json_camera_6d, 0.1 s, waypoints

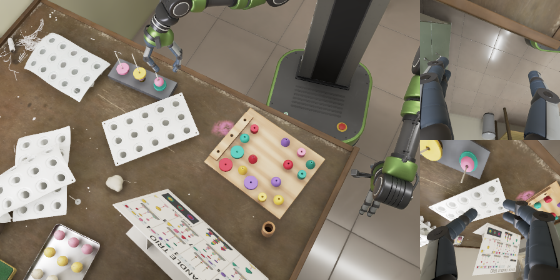R -142 -235 1359, 11 68 73, 99 -10 -5, 42, tips 0 -30 145, 12 29 146, -12 29 147. L 484 147 1276, 6 38 93, 28 -90 35, 126, tips 0 75 145, 12 -74 147, -12 -74 147. Camera 1357, -6 -38 -92
{"right": {"position": [-0.142, -0.235, 1.359], "rotation": [-0.037, -0.727, 0.686, 0.993, -0.101, -0.054], "gripper": 0.042, "thumb": [0.000, -0.030, 0.145], "index": [0.012, 0.029, 0.146], "middle": [-0.012, 0.029, 0.147]}, "left": {"position": [0.484, 0.147, 1.276], "rotation": [-0.958, -0.238, 0.157, 0.279, -0.896, 0.346], "gripper": 0.126, "thumb": [0.000, 0.075, 0.145], "index": [0.012, -0.074, 0.147], "middle": [-0.012, -0.074, 0.147]}}

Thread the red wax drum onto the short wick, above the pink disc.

{"right": {"position": [-0.057, -0.184, 1.373], "rotation": [-0.016, -0.727, 0.686, 0.994, -0.086, -0.068], "gripper": 0.039, "thumb": [0.000, -0.029, 0.145], "index": [0.012, 0.029, 0.146], "middle": [-0.012, 0.029, 0.146]}, "left": {"position": [0.484, 0.147, 1.276], "rotation": [-0.958, -0.240, 0.157, 0.281, -0.895, 0.346], "gripper": 0.126, "thumb": [0.000, 0.075, 0.145], "index": [0.012, -0.074, 0.147], "middle": [-0.012, -0.074, 0.147]}}
